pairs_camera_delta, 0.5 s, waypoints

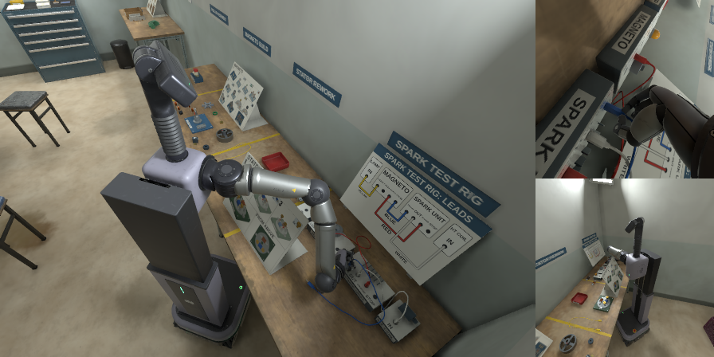R 331 317 965, 88 27 40, -6 -76 64, 0, tips 14 31 90, 16 46 91, 6 37 56, -8 35 50. Base. Camera 986, 3 -68 -73

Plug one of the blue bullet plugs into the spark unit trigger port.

position x=+1 y=+0 z=-1 rotation rx=-0.2 ry=-0.3 rz=+0.5 grip=+13 thumb thumb_x=+1 thumb_y=-9 thumb_z=+1 index index_x=-1 index_y=+11 index_z=+1 middle middle_x=-1 middle_y=+1 middle_z=+4 ring ring_x=+0 ring_y=-1 ring_z=+5 | base forward=+0 left=+0 turn_left=+0.0
